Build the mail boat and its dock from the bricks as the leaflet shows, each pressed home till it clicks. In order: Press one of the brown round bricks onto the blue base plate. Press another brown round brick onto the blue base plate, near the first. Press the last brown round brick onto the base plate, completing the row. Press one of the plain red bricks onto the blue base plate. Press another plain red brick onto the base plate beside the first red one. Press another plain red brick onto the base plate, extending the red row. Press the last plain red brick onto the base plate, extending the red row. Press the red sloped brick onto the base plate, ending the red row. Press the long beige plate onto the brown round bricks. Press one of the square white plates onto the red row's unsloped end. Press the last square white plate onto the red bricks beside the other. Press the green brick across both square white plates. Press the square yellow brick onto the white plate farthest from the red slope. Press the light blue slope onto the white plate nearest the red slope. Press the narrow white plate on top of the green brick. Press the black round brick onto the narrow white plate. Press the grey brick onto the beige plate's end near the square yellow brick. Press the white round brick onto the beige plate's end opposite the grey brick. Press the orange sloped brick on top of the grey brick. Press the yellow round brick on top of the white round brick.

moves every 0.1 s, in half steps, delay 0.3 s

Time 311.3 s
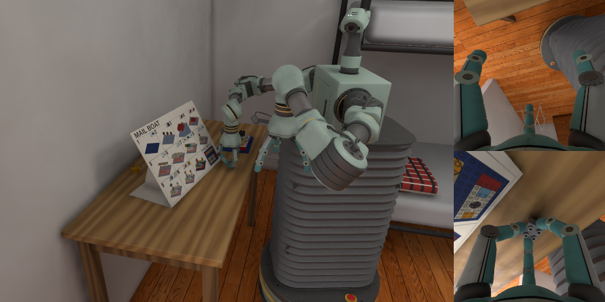C526 R508668569501600500599500488025t500485644i520510646m479510646e526602637 L542611465500600500497500600142t500582647i571459647m429459647e563579404

R485408603498506497500
R478436634499506494500
R477464652499508494500i471488483m529488483
R476486654499508494500
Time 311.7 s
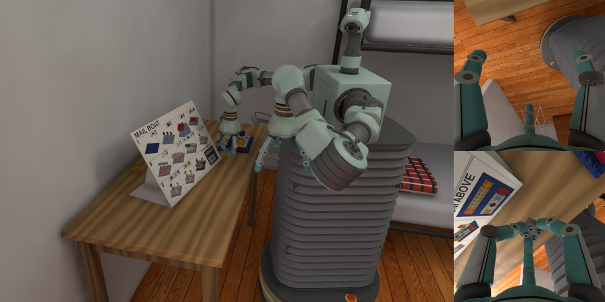C526 R506654575501600500599499487025t500485644i520510646m479510646e526592641 L542611465500600500497500600142t500582647i571459647m429459647e563579404

R476500647499508494500
R479512629500506496500
R482522611500506496500
R488534584
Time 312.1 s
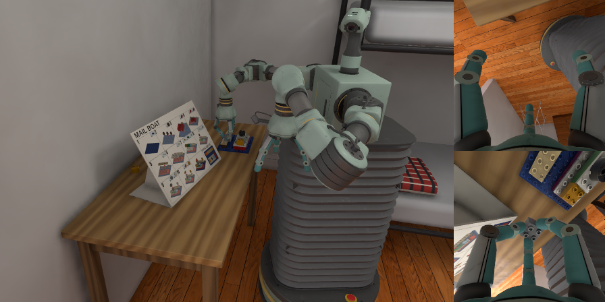C526 R502648598504600499599496483025t500485644i520510646m479510646e537586656 L542611465500600500497500600142t500582647i571459647m429459647e563579404

R492542561
R497544534
R499538517
R501526506m530489482
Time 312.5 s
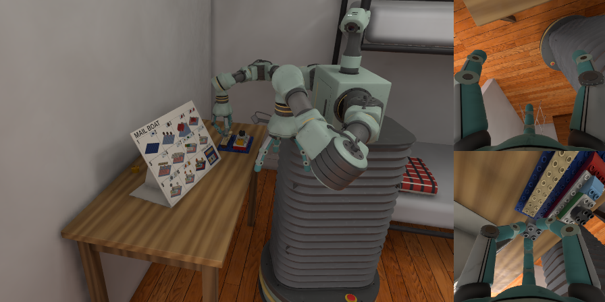C526 R500652615506600498598493480025t500485644i520510646m479510646e546588664 L542611465500600500497500600142t500582647i571459647m429459647e563579404

hold
R502504499
R502500499
hold
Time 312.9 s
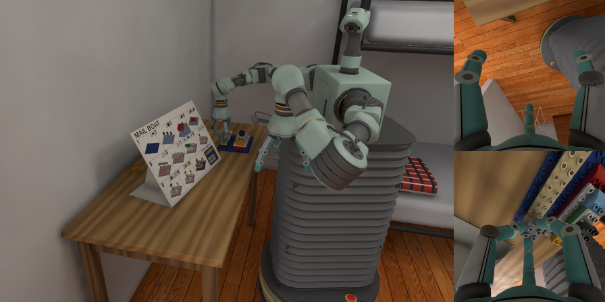C526 R499658618506600498598493480024t500485644i520510646m479510646e548592665 L542611465500600500497500600142t500582647i571459647m429459647e563579404

hold
hold
Rt500514492i470488482
hold
R502498499
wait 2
R502502499502502499500
R502504499
R502508499
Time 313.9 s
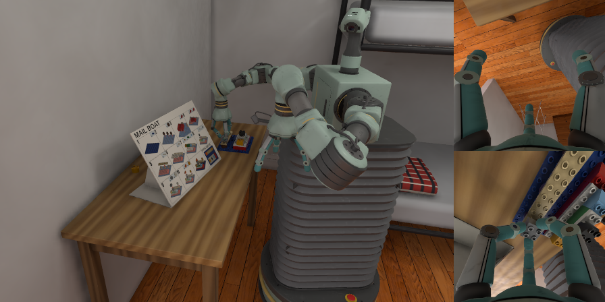C526 R499659618506600498598494480024t500485644i520510646m479510646e548592665 L542611465500600500497500600142t500582647i571459647m429459647e563579404

R502508499
R502506499500502500500
hold
Rt500513493i469489482m531489482
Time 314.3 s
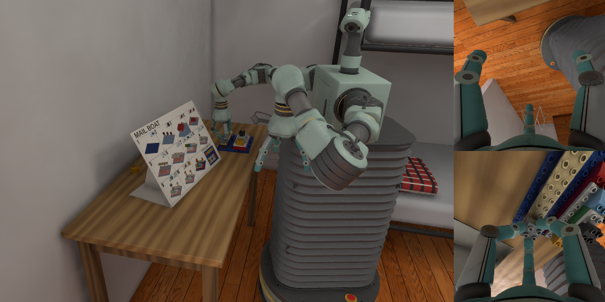C526 R499660618507600499598493479024t500485644i520510646m479510646e548593665 L542611465500600500497500600142t500582647i571459647m429459647e563579404

hold
hold
R502498503
R500498504
R500500504
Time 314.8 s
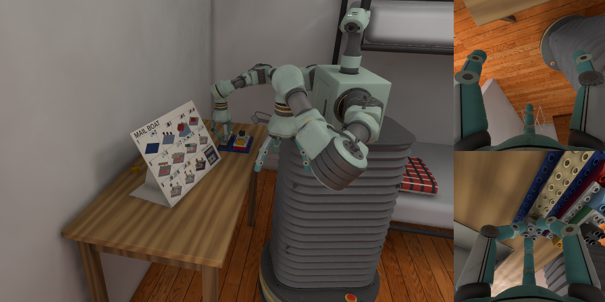C526 R499661618507600499597493479024t500485644i520510646m479510646e548593665 L542611465500600500497500600142t500582647i571459647m429459647e563579404

hold
hold
hold
hold
R501506502
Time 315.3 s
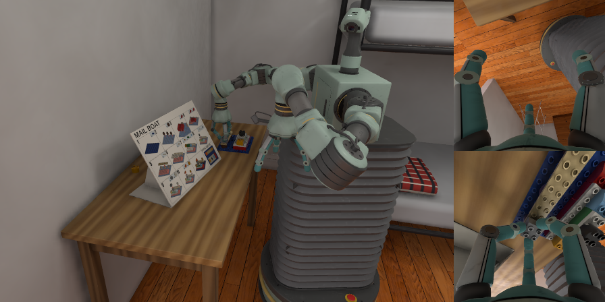C526 R499661618507600499597493479024t500485644i520510646m479510646e548593665 L542611465500600500497500600142t500582647i571459647m429459647e563579404

R504516502
R505522504
R505526504t500512494
hold
Rt500515492i472485483m527486484
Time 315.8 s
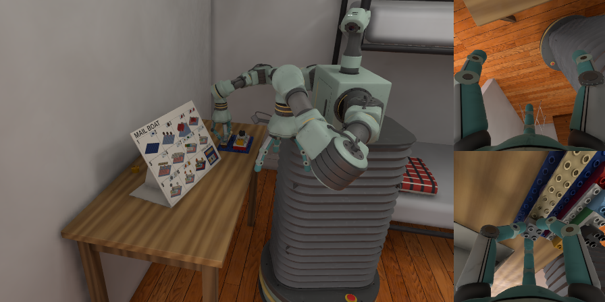C526 R499661618506600499597493479024t500486643i520510646m479511645e548593665 L542611465500600500497500600142t500582647i571459647m429459647e563579404

R505524504
hold
hold
hold
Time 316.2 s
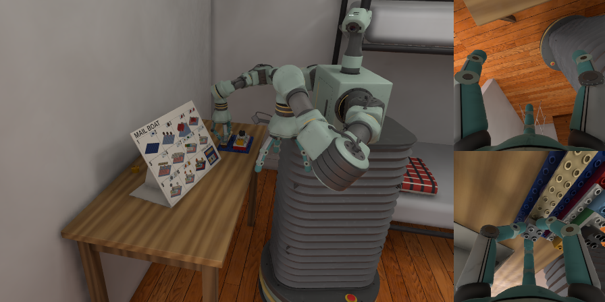C526 R499662618506600498597494479023t500486643i520509645m479510645e548594665 L542611465500600500497500600142t500582647i571459647m429459647e563579404

R509522504
R509524504
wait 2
R510526501
hold
R509526499
hold
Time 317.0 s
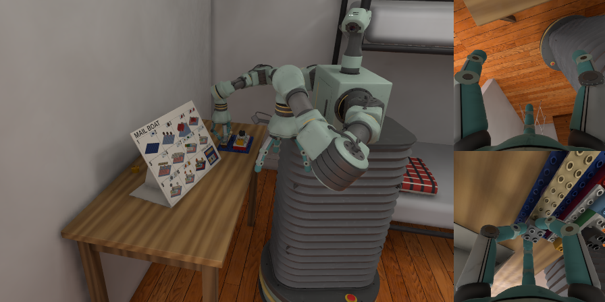C526 R498662618506600499597494479022t500487642i520508645m479509644e548594665 L542611465500600500497500600142t500582647i571459647m429459647e563579404

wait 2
R507506500
R505488501
R505480501
R503476501
hold
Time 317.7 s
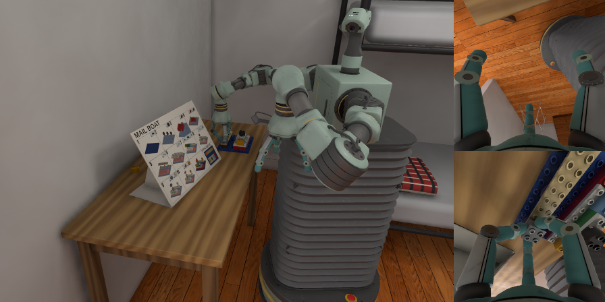C526 R499662618506600499597494478022t500487642i520507645m479508644e548594665 L542611465500600500497500600142t500582647i571459647m429459647e563579404

R502484499
hold
hold
hold
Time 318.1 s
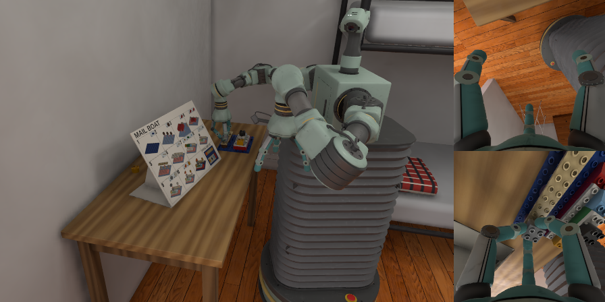C526 R499660618507600499597493479022t500487642i521507645m479508645e548593665 L542611465500600500497500600142t500582647i571459647m429459647e563579404

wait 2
R502506499501500502500
R502514499500500504500
R502520499
R502516499
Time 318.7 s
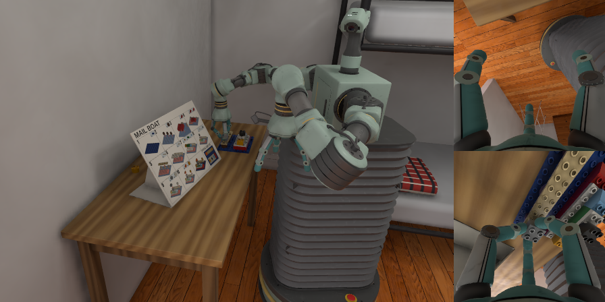C526 R499659618507600499597493479022t500487642i521507645m479508645e548592665 L542611465500600500497500600142t500582647i571459647m429459647e563579404

R503510501501500502500
hold
R502500499
hold
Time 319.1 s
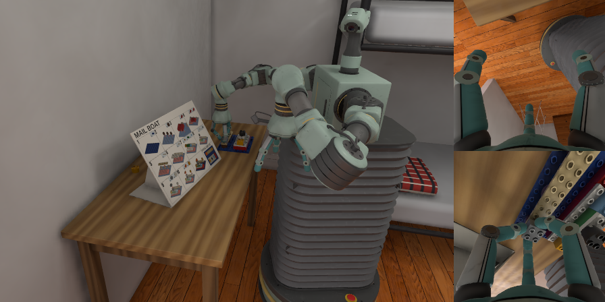C526 R499662618505600499598495479022t500487642i521507645m479508645e548594665 L542611465500600500497500600142t500582647i571459647m429459647e563579404

hold
R503506501
R503514501
R504518502
R504520502
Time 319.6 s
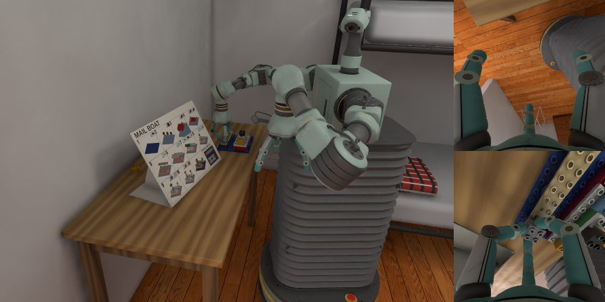C526 R499662618505600499598495478022t500487642i521507645m479508645e548594665 L542611465500600500497500600142t500582647i571459647m429459647e563579404

R504518502
hold
hold
hold
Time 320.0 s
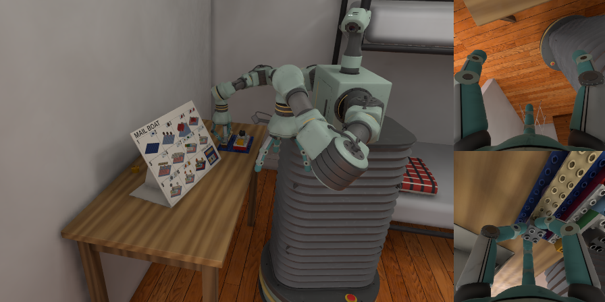C526 R499663618504600499598496478022t500487642i520507645m479508644e548595665 L542611465500600500497500600142t500582647i571459647m429459647e563579404

R507520503
R509524504
hold
R509524504
hold
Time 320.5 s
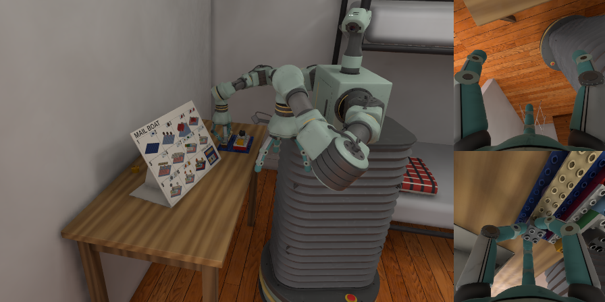C526 R499663618504600500598496478022t500487642i520507644m479508644e548595665 L542611465500600500497500600142t500582647i571459647m429459647e563579404

hold
R503512501499500498500
R502500499t500510495i479492490m521491490
R499496498t500503498i492497497m508497497
Rt500499500i501500500m499500500
R502496499t500498500i501500500m498501500
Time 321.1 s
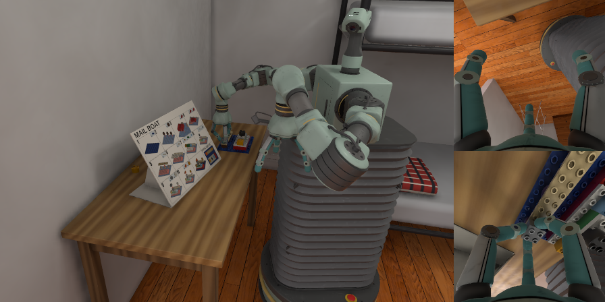C526 R499663618504600500598496478022t500487643i520506644m479508644e548595665 L542611465500600500497500600142t500582647i571459647m429459647e563579404

R502496499t500497500i502501500m498501500
Rt500496500i502501500m497502500
Rt500487503i506507501m494506501
Rt500486503i506508501m495505501
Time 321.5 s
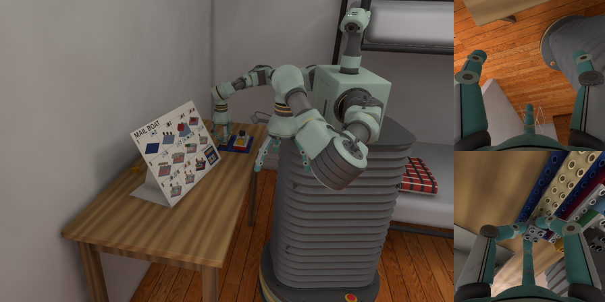C526 R499663618505600500597495478026t500486643i522508645m477509645e548595665 L542611465500600500497500600142t500582647i571459647m429459647e563579404

R503494501t500489503i504506501m498504501
R503492501t500494501i502504501
R503490501t500497501i500502501
R502488499
